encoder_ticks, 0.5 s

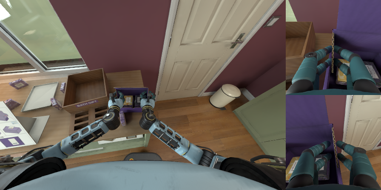R joints 5 12 -53 105 -52 -63 162, 501 -31 953, 94 -4 -33, -6 -100 -5, 13, tips 18 -14 131, 19 15 131, -19 17 131, -19 -12 130. L joints 4 40 -50 119 -40 -61 172, 498 167 954, 94 7 -33, 9 -99 5, 0, tips 19 6 131, 19 -7 131, -19 -8 130, -19 6 130. Torso joints 787. Base. Head 0 54. Camera 124 1 1477, 58 0 -81, 0 -100 0
2110,2180,1442,3245,1456,1328,3893,13,18,-14,131,19,15,131,-19,17,131,-19,-12,130,2098,2499,1484,3405,1592,1352,4009,0,19,6,131,19,-7,131,-19,-8,130,-19,6,130,787,0,0,2048,2049,2668

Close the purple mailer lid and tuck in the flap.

2058,2237,1418,3359,1456,1309,3833,27,18,-22,131,19,22,131,-19,22,131,-19,-22,131,2098,2499,1484,3403,1591,1353,4010,0,19,-10,123,19,17,117,-19,12,119,-19,-12,121,787,0,0,2048,2049,2668
